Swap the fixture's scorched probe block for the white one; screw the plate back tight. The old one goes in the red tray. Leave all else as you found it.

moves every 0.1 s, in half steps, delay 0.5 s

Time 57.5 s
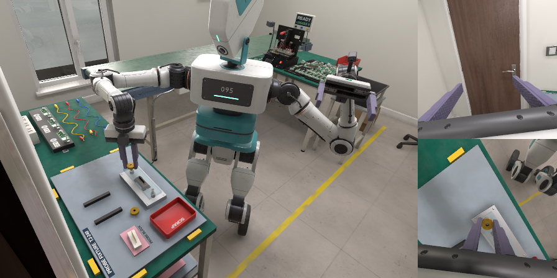C535 R437665429500600500599500512027e398608492 L600579405459507409409498541128e649646463

hold
hold
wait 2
R500500500500508500500
R500500500500546500500
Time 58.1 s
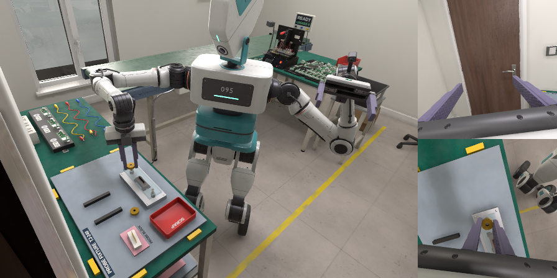C535 R437665429500600500596500530027e398608492 L600579405459507409409498541128e649646463

R500500500500588500500
R500500500500606500500
R500500500500608500500
R500500500500610500500e499494498
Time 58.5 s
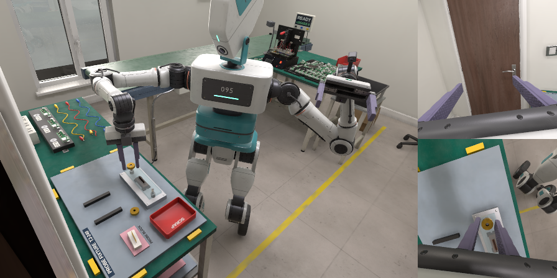C535 R437665429500600500596500530037e398608492 L600579405459507409409498541128e649646463

R500500500500610500500
R500500500500608500500
R500500500500608500500
R500500500500610500500
